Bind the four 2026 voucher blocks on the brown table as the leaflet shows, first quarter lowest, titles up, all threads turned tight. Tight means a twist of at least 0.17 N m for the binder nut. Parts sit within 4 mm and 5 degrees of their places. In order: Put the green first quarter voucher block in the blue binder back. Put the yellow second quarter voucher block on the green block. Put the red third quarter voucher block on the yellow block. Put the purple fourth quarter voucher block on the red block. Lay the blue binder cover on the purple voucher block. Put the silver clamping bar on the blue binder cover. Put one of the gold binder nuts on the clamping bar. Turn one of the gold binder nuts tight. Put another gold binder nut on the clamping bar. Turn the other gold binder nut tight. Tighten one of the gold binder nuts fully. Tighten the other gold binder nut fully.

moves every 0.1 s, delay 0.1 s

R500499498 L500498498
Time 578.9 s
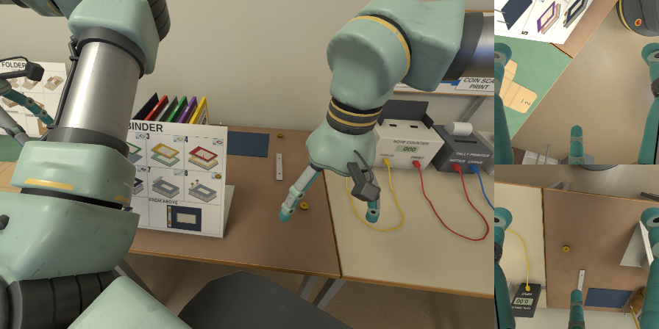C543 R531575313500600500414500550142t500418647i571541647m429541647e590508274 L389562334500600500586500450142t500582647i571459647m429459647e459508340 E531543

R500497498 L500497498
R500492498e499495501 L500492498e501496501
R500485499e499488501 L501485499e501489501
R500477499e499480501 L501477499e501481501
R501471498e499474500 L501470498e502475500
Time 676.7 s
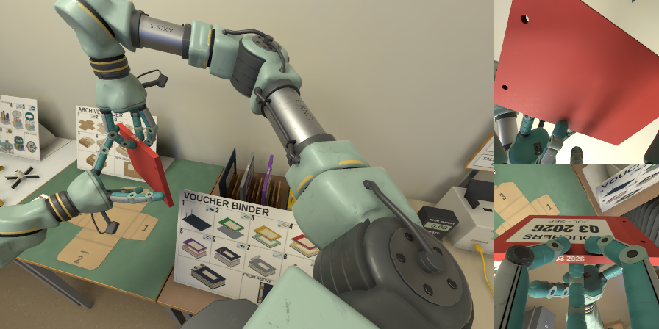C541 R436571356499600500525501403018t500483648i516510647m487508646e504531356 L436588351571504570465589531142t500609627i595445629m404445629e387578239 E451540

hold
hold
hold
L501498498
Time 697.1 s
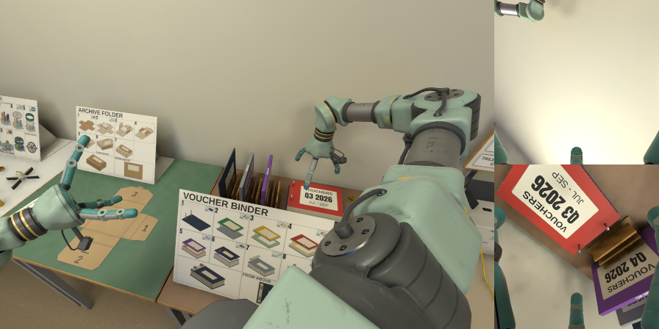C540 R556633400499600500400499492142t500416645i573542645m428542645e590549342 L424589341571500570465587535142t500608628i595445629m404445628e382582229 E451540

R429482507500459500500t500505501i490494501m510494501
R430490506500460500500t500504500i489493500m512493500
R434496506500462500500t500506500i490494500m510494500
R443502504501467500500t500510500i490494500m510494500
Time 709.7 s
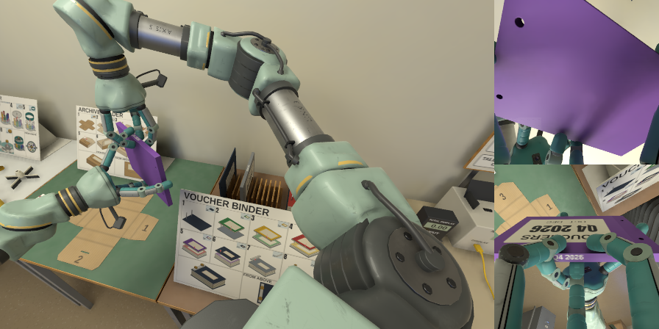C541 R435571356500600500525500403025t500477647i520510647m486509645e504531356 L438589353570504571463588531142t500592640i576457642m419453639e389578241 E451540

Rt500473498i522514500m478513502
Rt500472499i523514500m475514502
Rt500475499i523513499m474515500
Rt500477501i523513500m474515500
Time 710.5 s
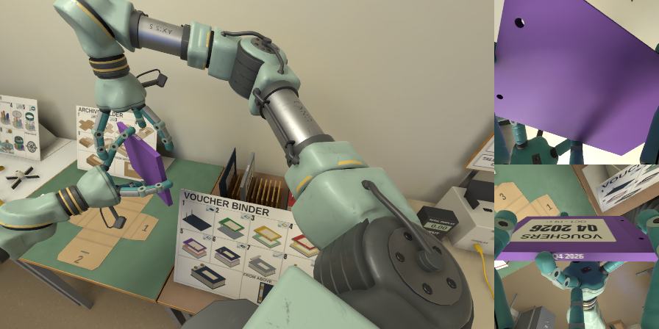C541 R436571356500600500525500403142t500420646i571541645m430540646e504531356 L438589353570505571463588531142t500592640i576456642m419453639e389578241 E451540

Rt500474483i521512485m477513484 Lt499480508i487508506
Lt499479508
Rt500492493 Lt498479508
Rm498501498 Lt498479508i487507505m522520510
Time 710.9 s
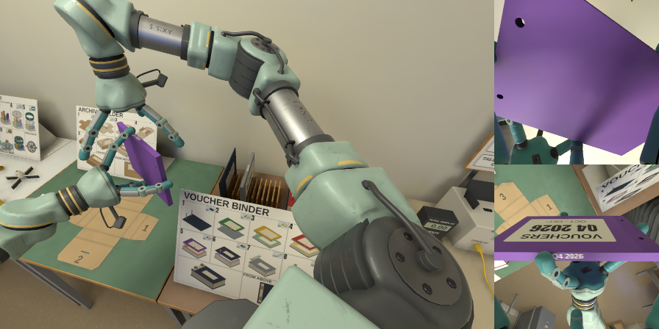C541 R436571356500600500525500403142t500392629i594554630m405555629e504531356 L438589353570505571463588531142t500592640i576457642m419454639e389578241 E451540

Lt498479508
R500491498 Lt498479508i488507505
R500478498 Lt498479508
R506464497498501501500 Lt498478508
R517456496495503502500 Lt498478508i489507505
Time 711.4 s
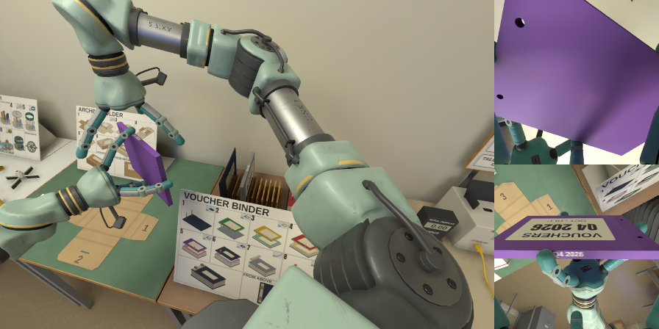C541 R435569356500600500525500403142t500391627i595555629m405555629e504530356 L438589353570505571463588531142t500592640i576457642m419454639e389578241 E451540

R532460494489507505500e526491505 L505495495500501497500t498478508m522521510
R547473492482513507500 L514490490498504490500t498478508
R556488490475518509500 L525484484495507482500t498478508i490506505
R558498489471523510500 L533477479493510473500t498478508
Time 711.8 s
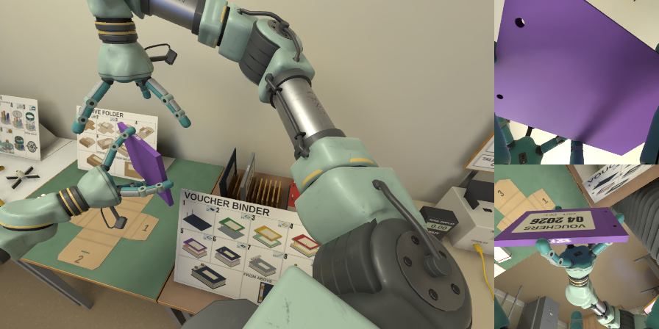C540 R443557355495599490519492402142t500391627i595555629m404555629e512526357 L440588353571503570466589531142t500592640i576457642m419454639e390579241 E451540

R553502489469526510500 L537471475491512467500t498478508i490506504
R546503490468529510500 L537466473489513462500t498478508i490506504
R537502492468530509500 L533463472488514459500t498478508i491506504
R531502496468530508500 L528463473487514457500t498477508
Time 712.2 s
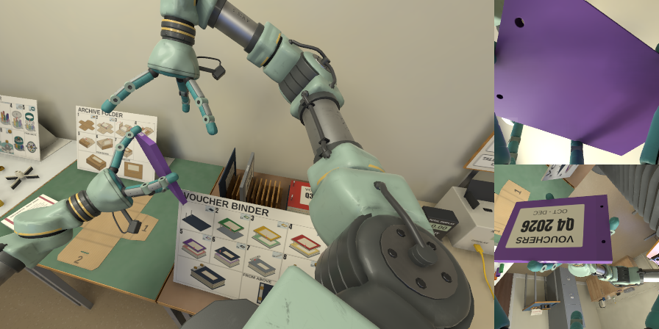C541 R460557351477590462495460408142t500391627i595555629m404555629e531542362 L450580346577484562501597523142t500592640i577456641m419454639e390585239 E451540

R524502500471527507500 L522465476487514457500t498477508
R519503504475523505500 L516467481486514457500t498477508
R513503504482517504500 L510471485486513458500t498477508i492505504
L505475489485512459500t498477508
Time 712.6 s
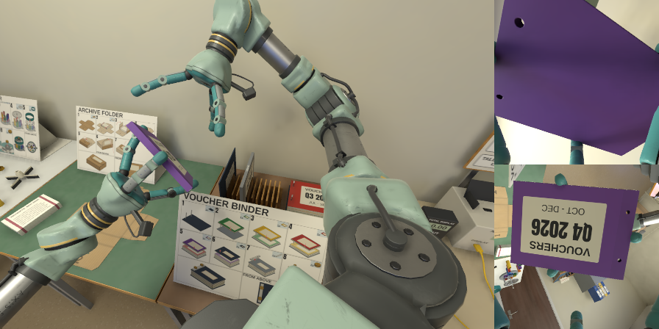C541 R468557351455571446474432432142t500391627i595555629m404555629e547557362 L458568338571456555550587505142t500591640i577456641m419453639e395597238 E451540

L501481493486510463500t498477508
L499486496488508469500t498477508i493506504m522522510
L498491497492505478500t498477508
L499494498496503488500t498477508
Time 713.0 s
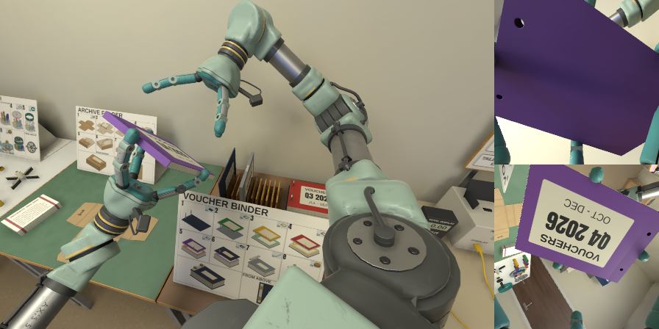C541 R469558352449565444470425441142t500391627i595555629m404555629e551560361 L458561336555438556581557484142t500591641i577456641m419453639e403607237 E451540

L500496498498501495500t498477508i493505503
Lt498477508
L501498498t498477508
Lt498477508
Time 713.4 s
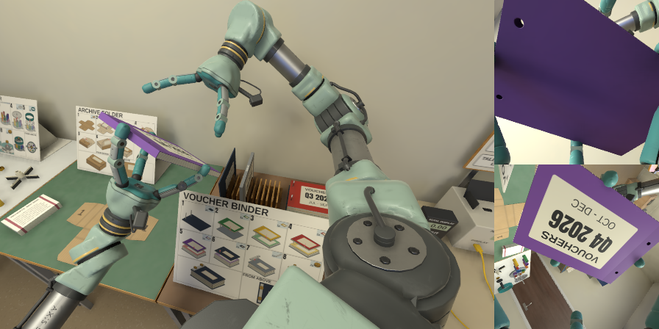C541 R469558352449565444470426441142t500391627i595555629m404555629e551560361 L458560336549435558586547480142t500591641i577456641m419453639e406610236 E451540

L500498498501500500500t498477508
Lt498477508
R500499497 Lt498477508m522523510
Lt498477508
Lt498477508
R500499497 Lt498477508
Lt498477508
Lt498477508
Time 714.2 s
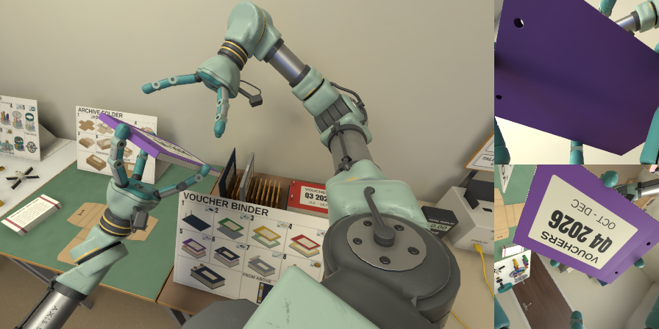C541 R469558352449565444470426440142t500391627i595555629m404555629e551560361 L458560336549434557586547480142t500591641i577456641m419453639e406610237 E451540

Lt498477508
R499500496 Lt498477508
R494506490 Lt498477508
R488514483500500499500 Lt498477508
R483521477 Lt498477508
R481524476 Lt498477508
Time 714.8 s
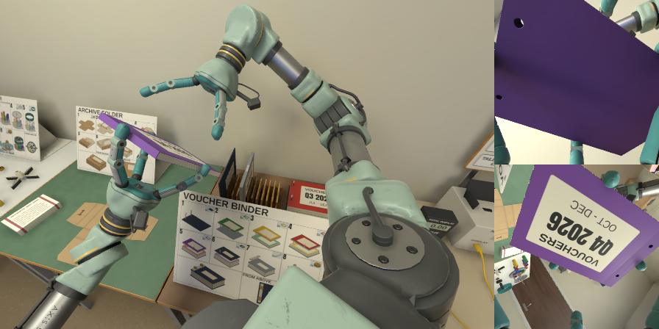C541 R468560350449566444470426440142t500391627i595555629m404555629e551562361 L458560336549434557586547480142t500591641i577456641m419453639e406610237 E451540

R482523477 Lt498477508m522524510
R485519480 Lt498477508
R490512485 Lt498477508
Lt498477508i494505503
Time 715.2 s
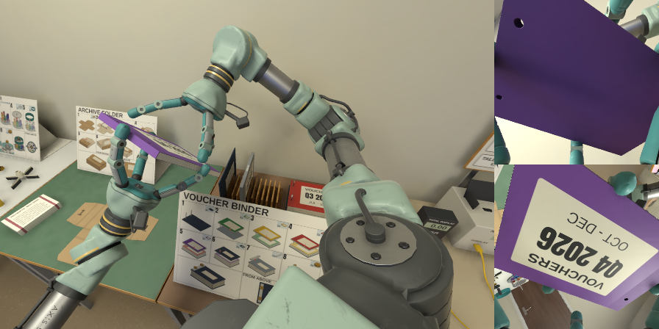C541 R462568343450566444469426441142t500391627i595555629m404555629e548567361 L458560336549434557586547480142t500591641i577456641m419453639e406610237 E451540

Lt498477508
Lt498477508
Lt498477508
R500499498 Lt498477508
Rt500508507i492495506m508495506 Lt498477508
Rt500512510i488493508m512493508 Lt498477508
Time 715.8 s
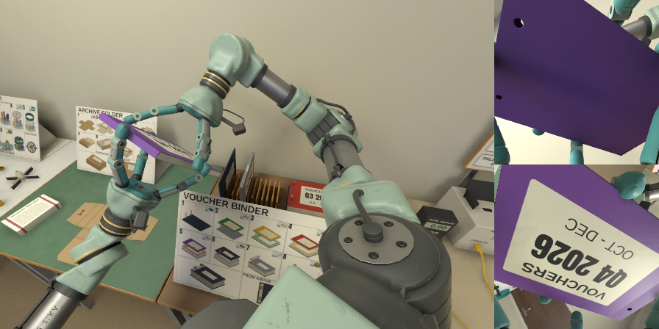C541 R461570341450566444469426441142t500391627i595555629m404555629e548568360 L458560336549434557586547480142t500591641i577456641m419453639e406610237 E451540

Rt500512509i489494508m511494508 Lt498477508
Rt500513509i490495507m510495507 Lt498477508
Rt500511508i490494508m511494508 Lt498477508
Rt500509507i490494508m505497504 Lt498477508
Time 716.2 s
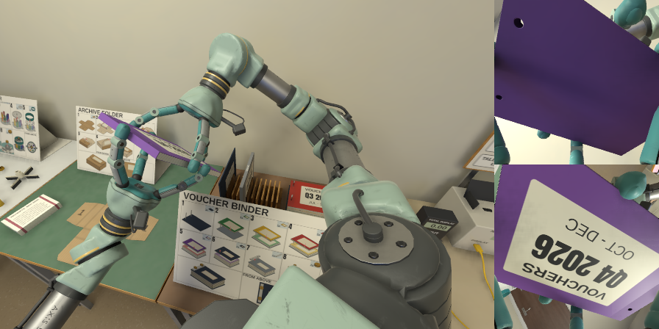C541 R461570341450566444469426441142t500405638i583548638m416548637e548568360 L458560336549434557586547480142t500591641i577456641m419453639e406610237 E451540

Rt500501501i499500501m501499501 Lt498477508
Rt500504501i491496504m509495505 Lt498477508
Rt500511503i482490507m519490509 Lt498477508
Rt500516505i475486509m526486510 Lt498477508
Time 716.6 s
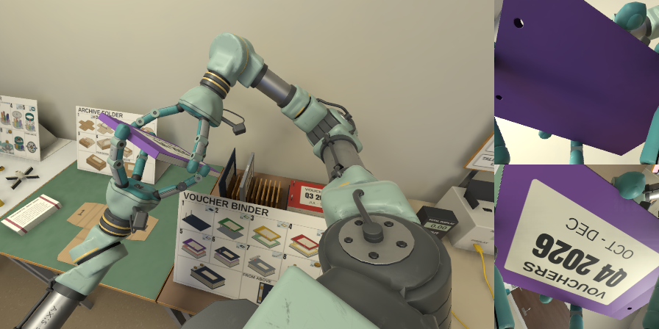C541 R461570341450566444469426441142t500410642i580546640m418546639e548568360 L458560336549434557586547480142t500591641i577456641m419453639e406610236 E451540

Rm526487510 Lt498477508
Ri477489509 Lt498477508
Lt498477508
Lt498477508
Lt498477508
Lt498478508
Ri476490508m525489509 L501498498t498483507i496503503m516517509
Lt499495503i499501501m505506504
Lt500501500i501500500m499500500
Lt500502498i502499498m498499498
Ri476491509m525490509 Lt500502498i503498498m498499498
Lt500503497i504497497m497499497
Lt500514488i513492492m489494491
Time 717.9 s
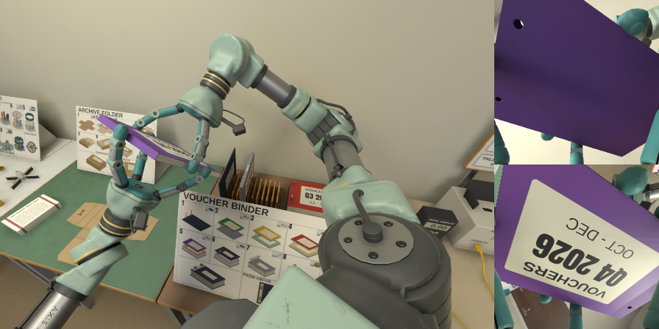C541 R461570341450566444469426441142t500411642i580544640m419545640e548568360 L458560336549434557586547480142t500594638i579455639m416451637e406611236 E451540

L500499498t500515488i514492491m489493491
Lt500511491m492495494
Ri475492509 Lt500504497i506497495
Lt500501499
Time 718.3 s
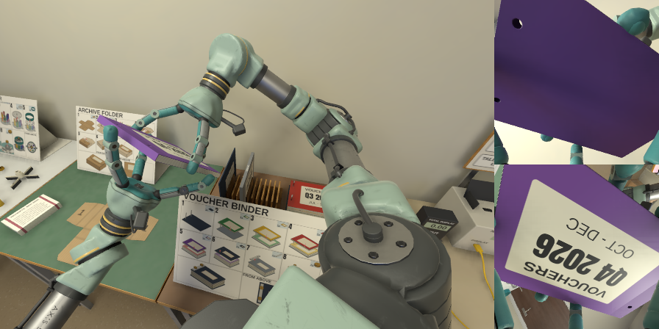C541 R460570341450566444469426440142t500412642i580544640m419545640e548568360 L458560336549434557586547480142t500608628i593447631m407446631e406610237 E451540

hold
R502497499500501500500 L499500497
R508492506 L494507491
R517491515500503499500i474492509m525491509 L488515483501500502500i501499499
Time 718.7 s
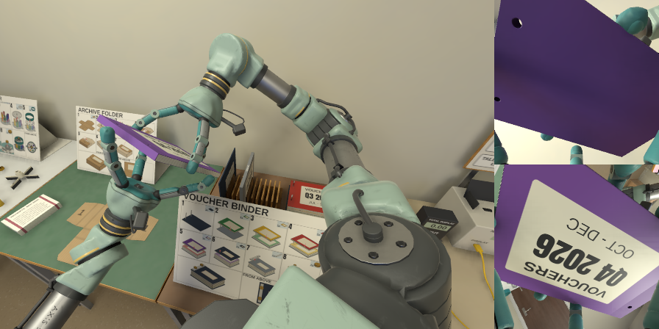C541 R461570341450566444469426441142t500412642i580545640m419545640e548568360 L458560336549434557586547480142t500608627i595446629m406446630e406610237 E451540

R527505524500508497500 L487517477504499510500
R535525529500514495500e542501488 L489514475509498521500
R541543532500519493500 L492510479514496532500
R545551533500521491500 L494509485516494539500
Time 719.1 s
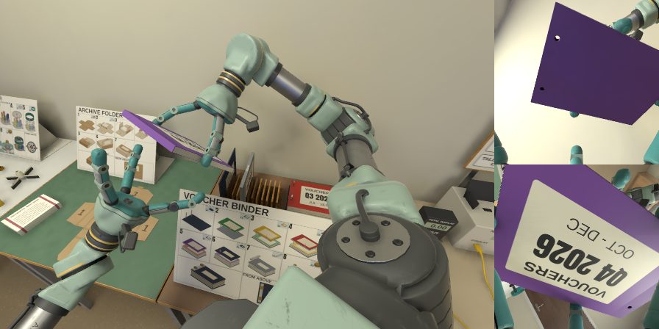C540 R469573350447568449461427444142t500412642i580545640m419545640e556567359 L455565329557438555579559484142t500608627i596445628m406446630e401610231 E451540

R547553534500522490500m526492509 L491512492517493542500
R548553534500522489500 L486515497516492543500
R549553533500522489500 L478519502515491544500
R550552532501522488500 L472521506514490544500
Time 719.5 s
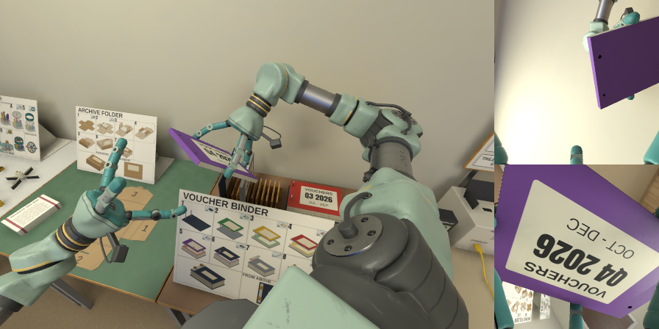C541 R483592362443573462441432457142t500412642i580545640m419545640e575563351 L452571327576460551544590504142t500608627i596445628m406446630e389596229 E451540

R553551531501521488500 L464523511513489544500
R554549530501520487500 L457524515512488543500
R556548529500519486500 L451522518511487541500
R557548527500519486500 L448520519509487538500
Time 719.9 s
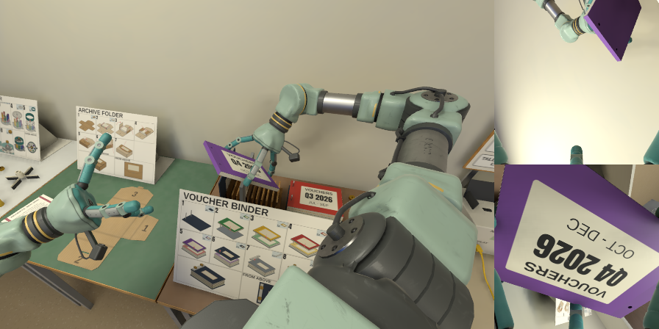C540 R500609373447581476424442473142t500412642i580545640m419545640e586550345 L440580332581492558495598520142t500608627i596445628m406446630e381581228 E451540

R559547525501518485500 L451516517508488533500
R561546523501518485500 L459511514506490526500
R563544522502517484500 L473506508503494517500
R564543521501516484500 L486502503
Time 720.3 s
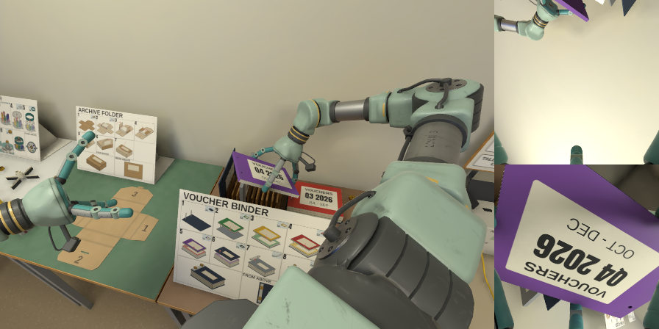C541 R520626383457589486411455490142t500412642i580545640m419545640e588544342 L424586338572515568458587525142t500608627i596445628m406446630e378571227 E451540

R565542520502515483500 L495499499500499503500
R566541518502514483500t500511504m526493509 L499499498
R566539517502514483500
R568536516502513482500
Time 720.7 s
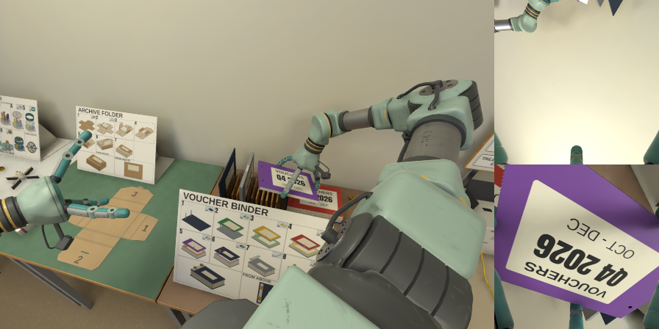C541 R541641390472596493404473506142t500412642i580545640m420546640e588545343 L422587338570518569454585525142t500608627i596445628m406446630e377568227 E451540

R567534515503513482500
R565531513503512482500
R557525510503510485500
R546519507502508488500
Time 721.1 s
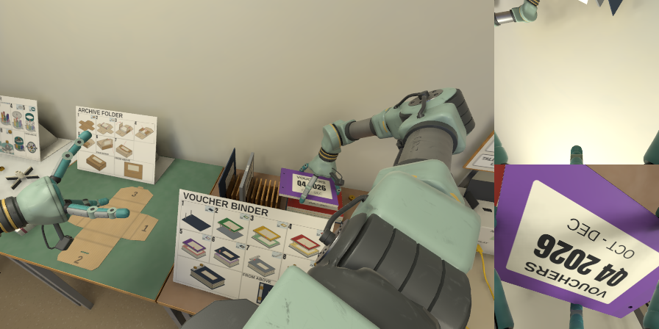C541 R563653396491600499402492519142t500412642i580545640m420546640e587549343 L422587338570518569454585525142t500608627i596445628m406446630e377568227 E451540

R529511504501505492500i473492509
R515504501
hold
R501497498
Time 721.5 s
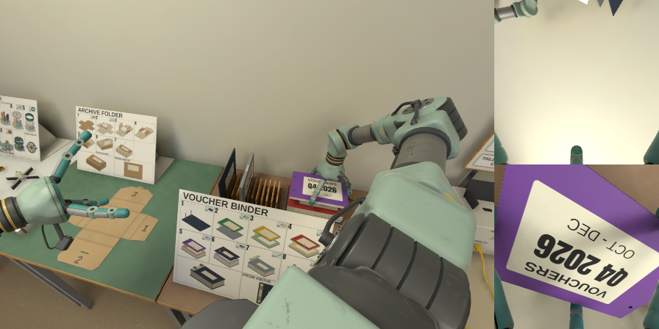C541 R573658398500600500403500525142t500413642i580546640m420546640e587554344 L422587338570518569454585525142t500608627i596445628m406446630e377568227 E451540

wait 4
R500496499
hold
Rt500509504i472492509m527493509
hold
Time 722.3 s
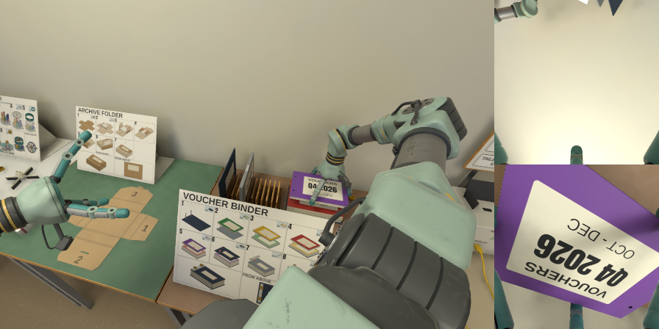C541 R573657398500600500403500525142t500412642i580546640m420546640e587554344 L422587338570518569454585525142t500608627i596445628m406446630e377568227 E451540

hold
R499503499502500501500
R498508499
R498509498502499501500
R499506498
R500503498
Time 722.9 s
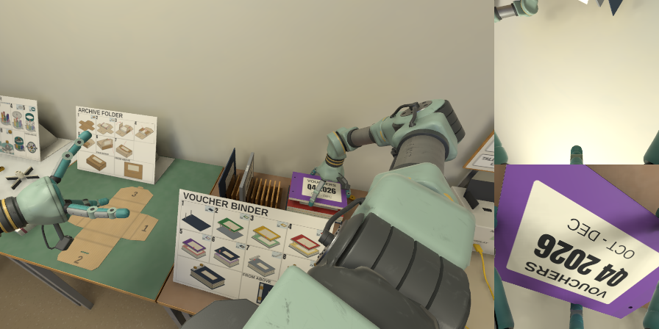C541 R573660398500600501403499525142t500412642i580546640m420546640e587556344 L422587338570518569454585525142t500608627i596445628m406446630e377568227 E451540

R500502498
R500502498
R500502498
R500501498
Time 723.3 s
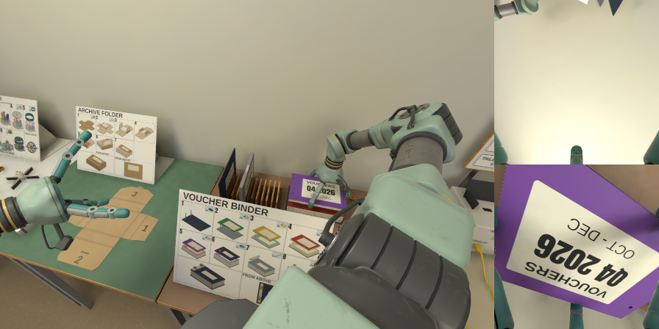C541 R572661398499600502403499524142t500412642i580546640m420546640e586557344 L422587338570518569454585525142t500608627i596445628m406446630e377568227 E451540

Rt500508503i471493509
hold
hold
R500506498
R500513498
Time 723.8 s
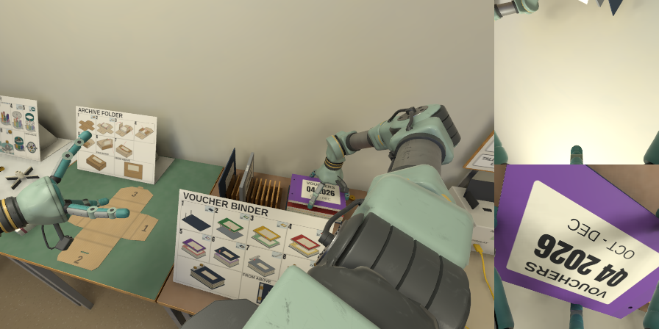C541 R572662398499600502403499524142t500413642i580546640m419546639e586558344 L422587338570518569454585525142t500608627i596445628m406446630e377568227 E451540

R500517498
R500514499
R500508498
hold
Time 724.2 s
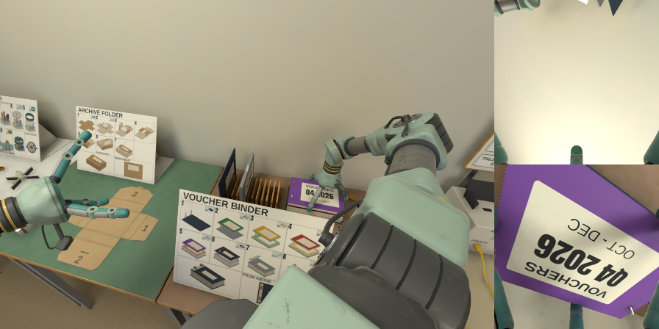C541 R572668398499600502403499524142t500413642i579546640m419546639e586563344 L422587338570518569454585525142t500608627i596445628m406446630e377568227 E451540

R500499498
hold
Rt500507502i470492509m528494509
hold
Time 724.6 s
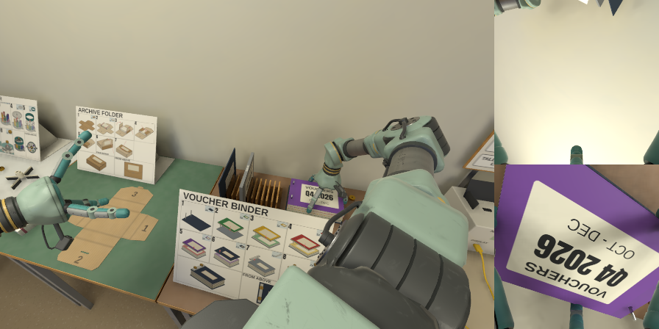C541 R573669398500600501403499524142t500412642i580546640m419546639e585564344 L422587338570518569454585525142t500608627i596445628m406446630e377568227 E451540

R500499498t500503501i486496506m513496506
Rt500500501i500500501m500500501
Rt500499500i501501499m499501499
Rt500498498i502501498m498501498
Rt500496497i502502497m498502497
